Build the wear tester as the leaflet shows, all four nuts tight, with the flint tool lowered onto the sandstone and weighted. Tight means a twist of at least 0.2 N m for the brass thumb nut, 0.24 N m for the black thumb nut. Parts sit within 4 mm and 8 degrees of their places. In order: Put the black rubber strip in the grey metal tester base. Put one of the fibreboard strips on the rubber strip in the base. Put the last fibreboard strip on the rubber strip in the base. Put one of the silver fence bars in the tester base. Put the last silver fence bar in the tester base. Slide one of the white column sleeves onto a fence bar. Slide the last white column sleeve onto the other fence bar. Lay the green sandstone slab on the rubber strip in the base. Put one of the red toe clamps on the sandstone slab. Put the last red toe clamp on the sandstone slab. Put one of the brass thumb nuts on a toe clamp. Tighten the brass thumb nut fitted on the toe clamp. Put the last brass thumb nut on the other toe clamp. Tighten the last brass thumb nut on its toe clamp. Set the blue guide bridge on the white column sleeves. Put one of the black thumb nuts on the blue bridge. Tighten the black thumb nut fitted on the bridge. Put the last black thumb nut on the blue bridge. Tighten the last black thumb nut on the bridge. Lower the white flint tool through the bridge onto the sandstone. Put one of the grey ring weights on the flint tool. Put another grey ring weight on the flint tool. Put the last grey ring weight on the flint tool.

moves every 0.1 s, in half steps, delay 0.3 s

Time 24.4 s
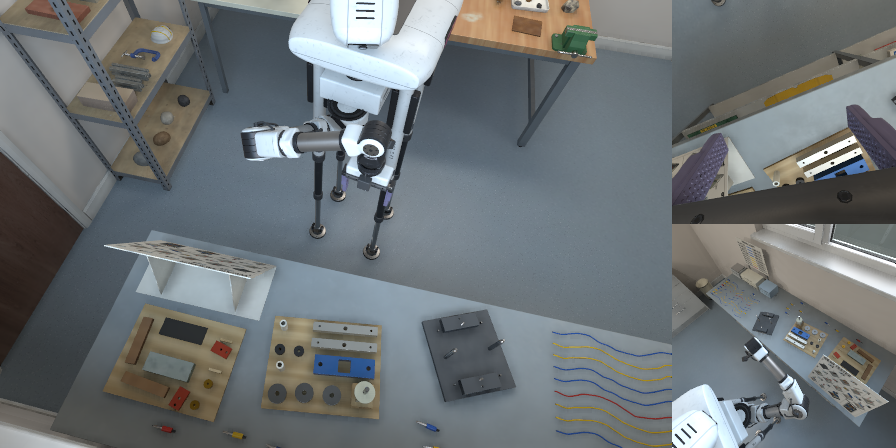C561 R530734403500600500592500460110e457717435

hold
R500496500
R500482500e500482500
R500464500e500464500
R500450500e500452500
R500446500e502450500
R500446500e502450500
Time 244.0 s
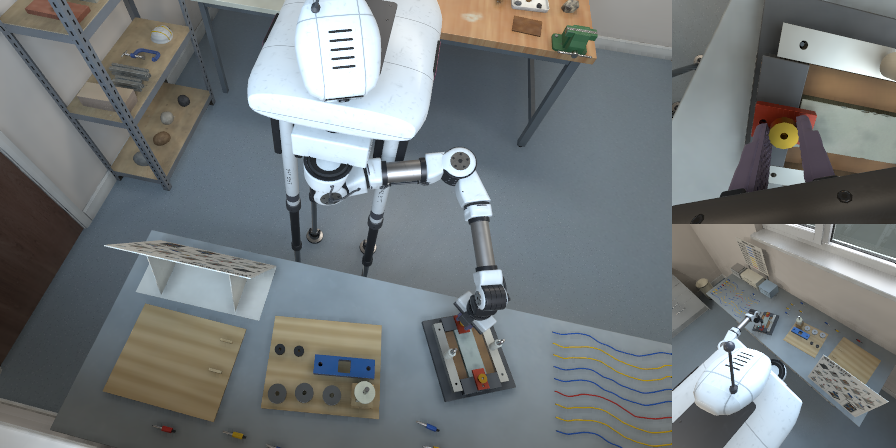C561 R608804333499600498549499413024e594722421

R500500502498616500500
R500500502500616500500
R500500502500616498500
R500500502498616498500
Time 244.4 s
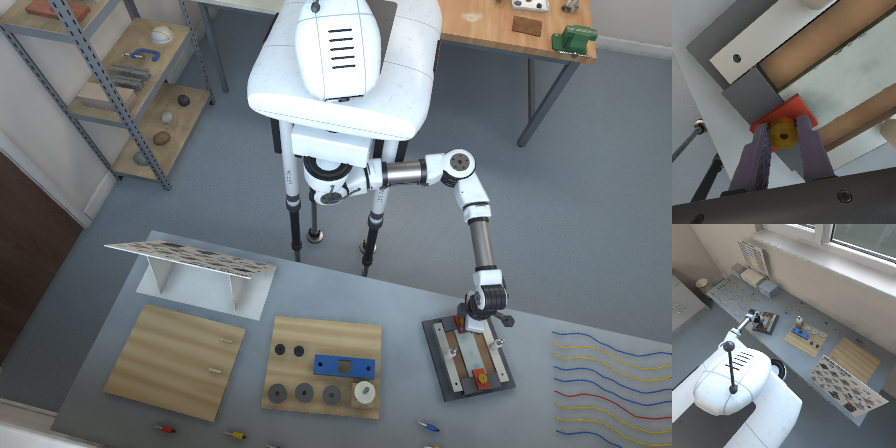C561 R608804333499600498468498405024e594725422

R500500502498616498500
R500500502500616498500
R500500502500618498500
R500500502500618498500
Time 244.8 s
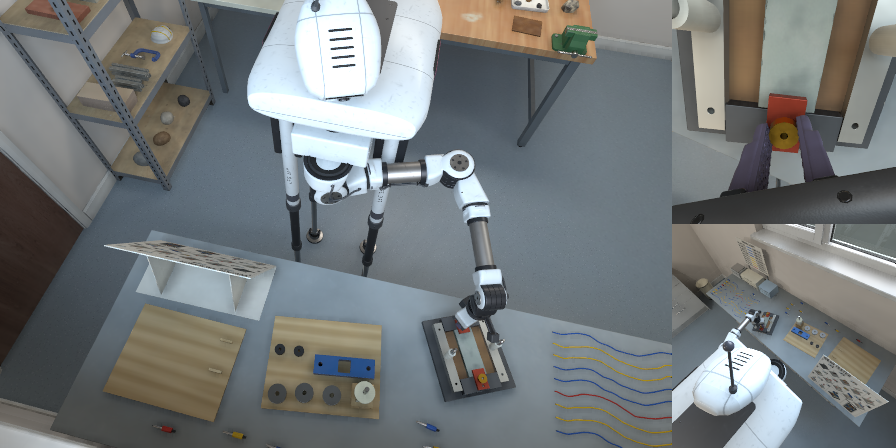C561 R608805333500600498409499459024e594727422

R500500502500616498500
R500500502500616498500e500512502
R500500502500616498500
R500500502500616498500
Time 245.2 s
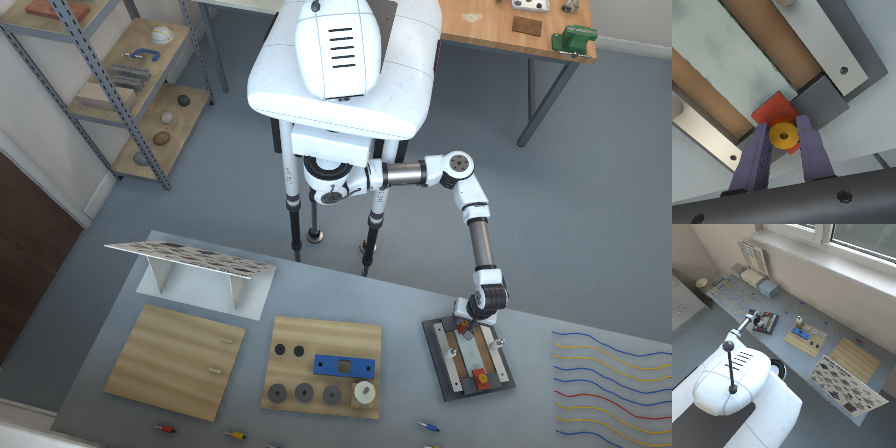C561 R608805333499600498408500540024e595729423

R500500502500616498500
R500500502498616498500
R500500502498616498500
R500500502498616498500
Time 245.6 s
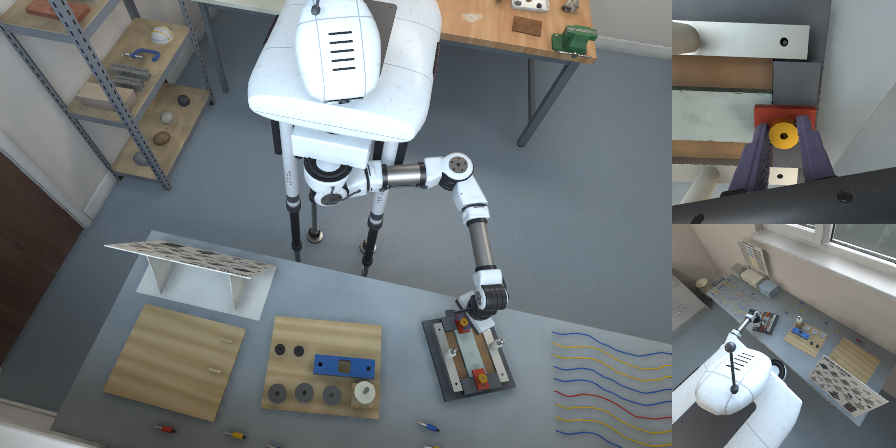C561 R608805333499600498467501594024e595731423

R500500502498616498500
R500500502500614498500
R500500502500604498500
R500502502500586500514
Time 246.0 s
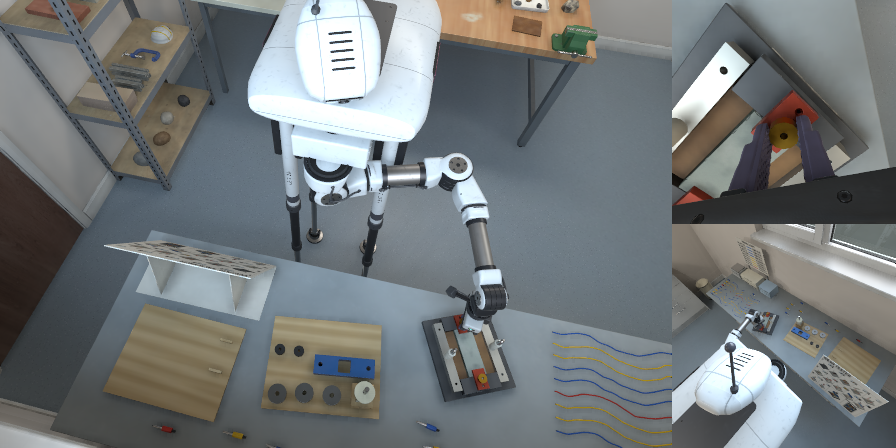C561 R608805333499600498547502588024e595732423

R500500502500546500510
R500500502500504500500
R500500500500462500500
R500500500500430500500
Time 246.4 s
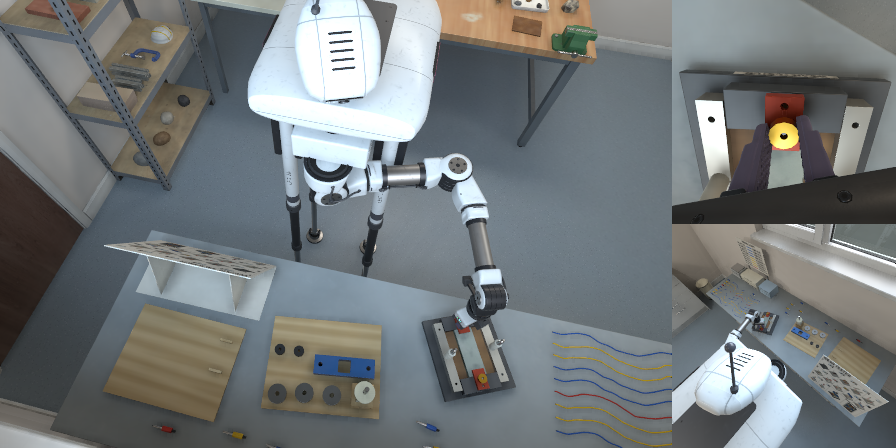C561 R608805333499600498592502539025e595732423

R500500498500404500500
R500500500500386502500e500498498
R500500500500378502500
R500500500500376502500
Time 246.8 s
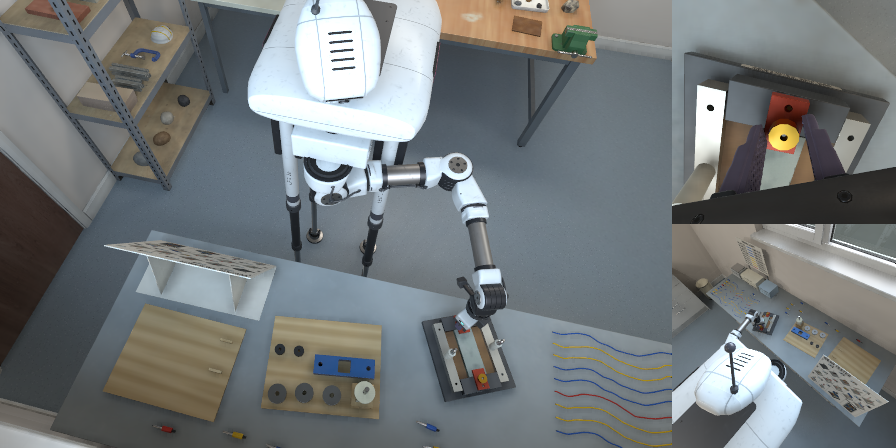C561 R608805334499600498574502567034e595732423

R500500500502376502500e500498498
R500500500502376502500
R500500500500376502500
R500500500500376500500
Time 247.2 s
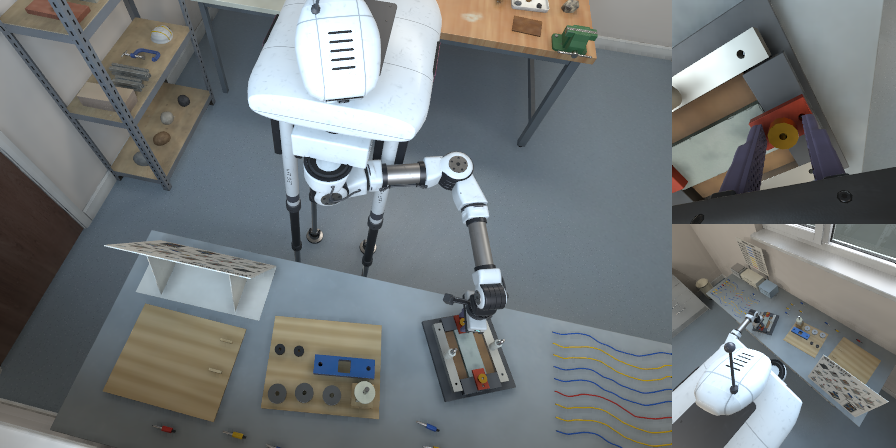C561 R608805333499600498497502600034e595731423

R500500500500376502500
R500500500500378502500
R500500500500378502500
R500500500502376502500
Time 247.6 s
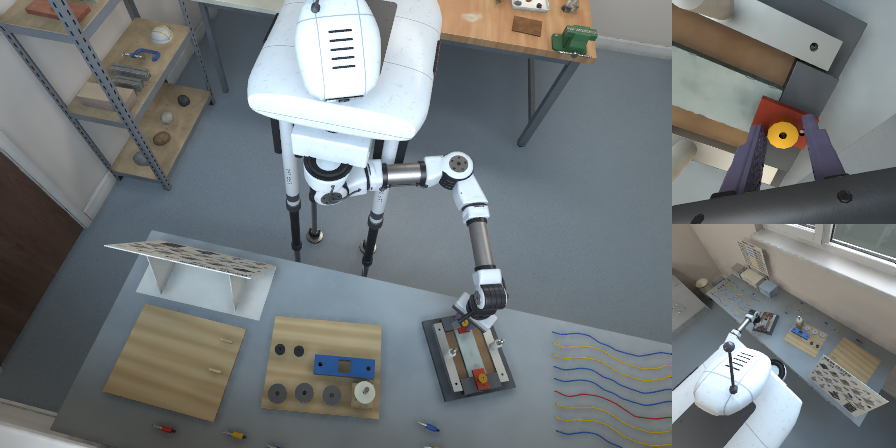C561 R608805333500600498421501561034e595730423

R500500500502376502500e500498500
R500500500500376500500
R500500500500376500500
R500500500500376500500
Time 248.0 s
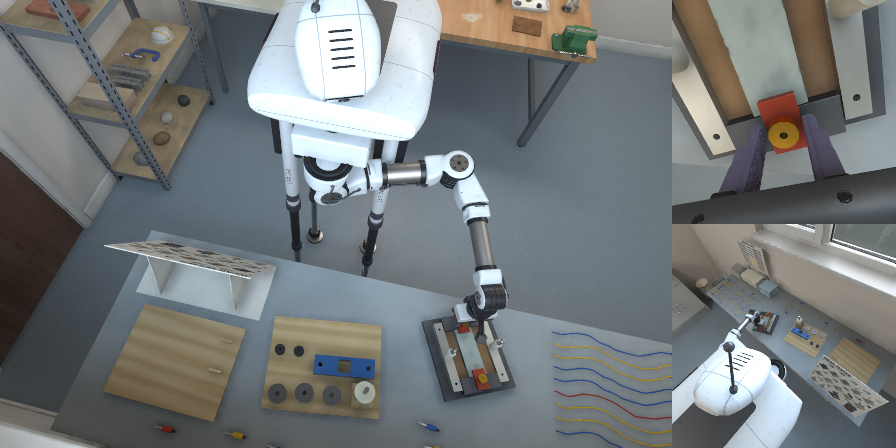C561 R609805333499600498403499478034e594728422

R500500500500376502500
R500500500500378502500
R500500500500378502500
R500500500502376502500
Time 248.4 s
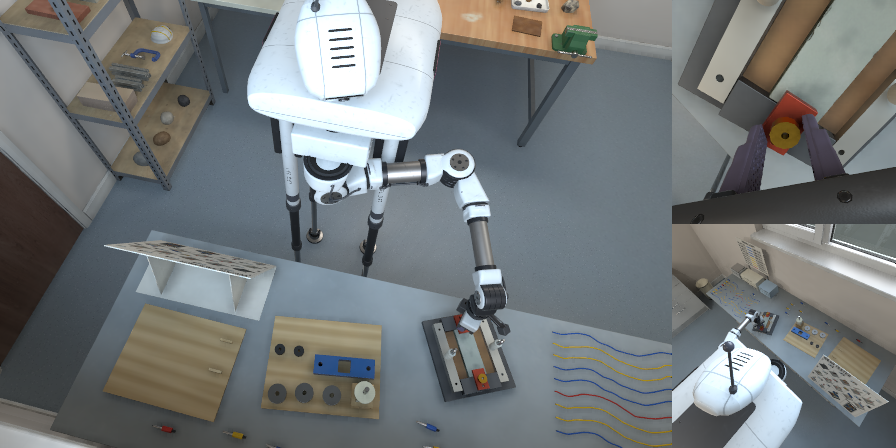C561 R608805333500600498456498410034e594727422

R500500500502376502500
R500500500500376502500
R500500500500376500500e498490500
R500498500500382502466
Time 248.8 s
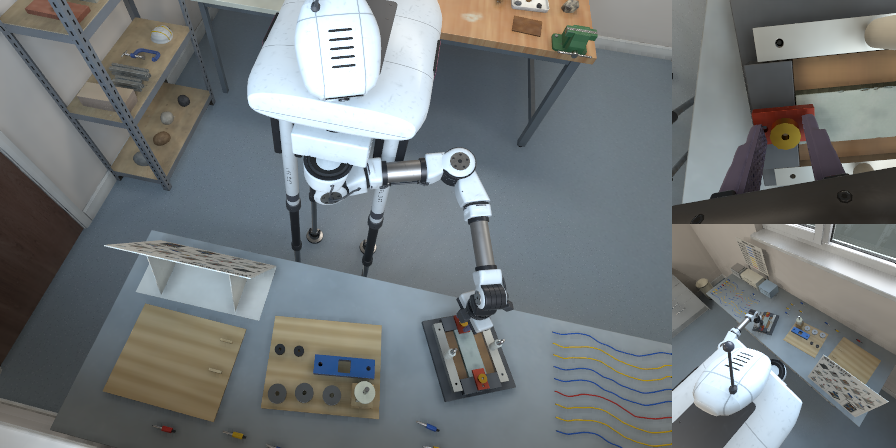C561 R608805333499600498541499409034e594724422

R500500500500414502500
R500500500500452500500
R500500500502480500500
hold
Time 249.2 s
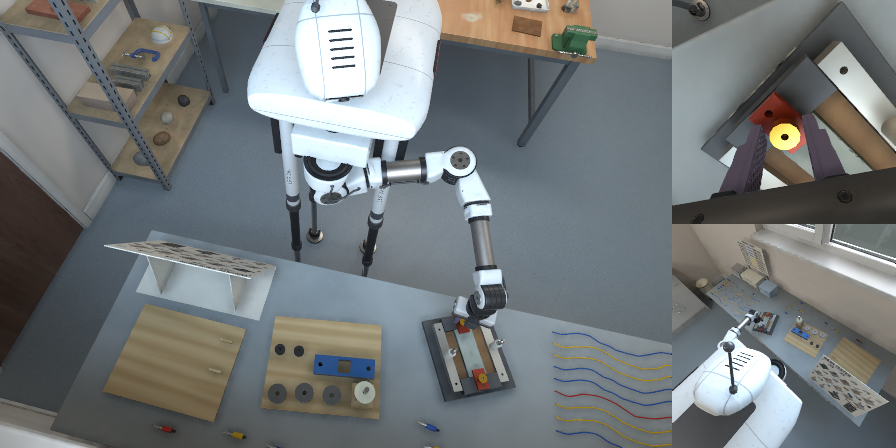C561 R608805333499600498596500470034e594721421

hold
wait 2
R500500500500534500500
R500500500500570500500
R500500500500596500500
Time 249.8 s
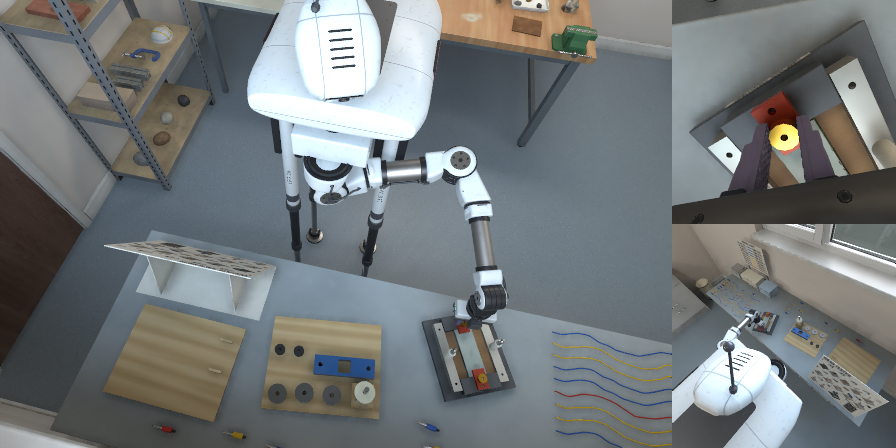C561 R608805333499600498599500484025e594720420

R500500500498610498500
R498500500498618498500
R498500500498620498500
R498500500500620498500
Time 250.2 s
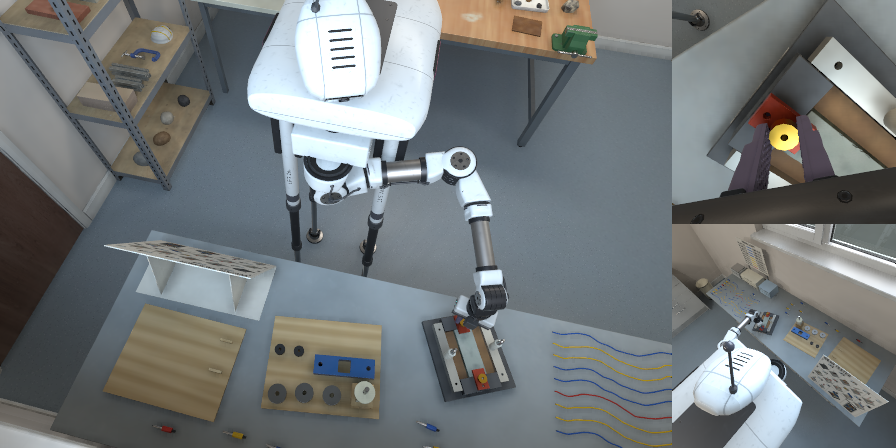C561 R609805333499600499584500446025e594722421

R498500502500620498500e501516506
R498500502498622500500
R498500502500622500500
R498500502500620500500
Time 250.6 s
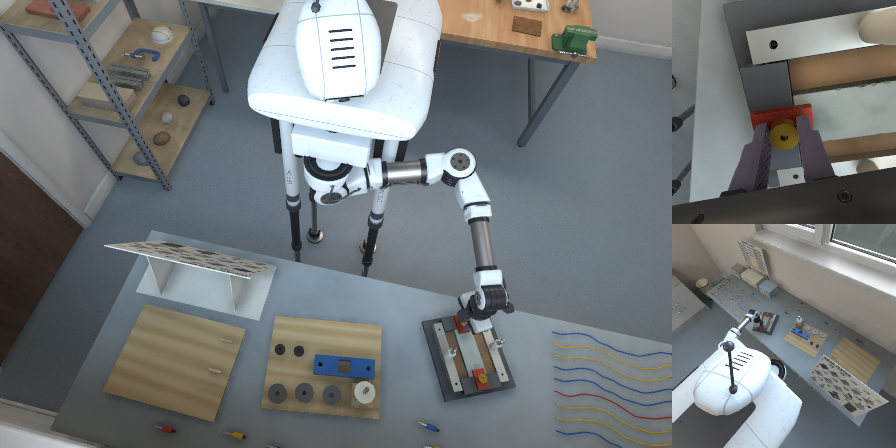C561 R609805333500600499515499401025e594724421

R498500502500620500500
R498500502500620498500
R497500504500620498500
R499500504500620498500
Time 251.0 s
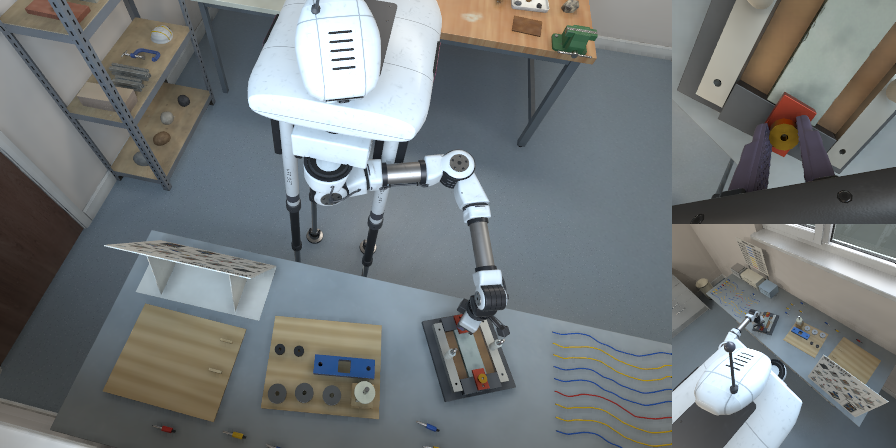C561 R609805333499600498434498425025e594727422

R499500504500620498500
R499500504500620498500
R499500504500620498500
R500500502500620498500
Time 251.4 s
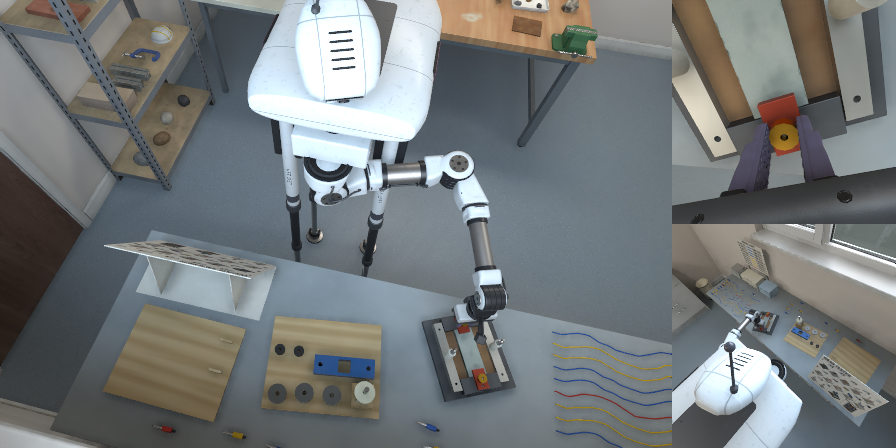C561 R608805333499600498400499501025e594728422

R500500502500620498500
R502500502500622498500
R502500502498622498500e501514506
R502500502498620498500
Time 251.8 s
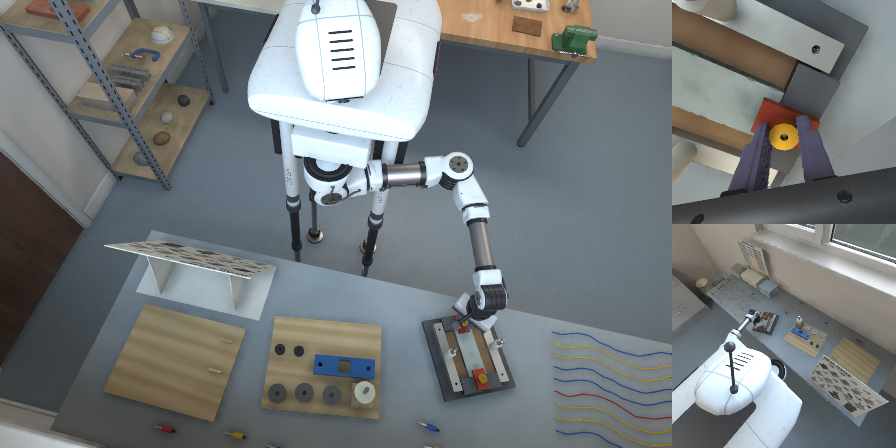C561 R608805333499600498435501576025e595730423

R502500502498620498500
R502500500498620498500
R500500500498618498500
R500500500498606498500
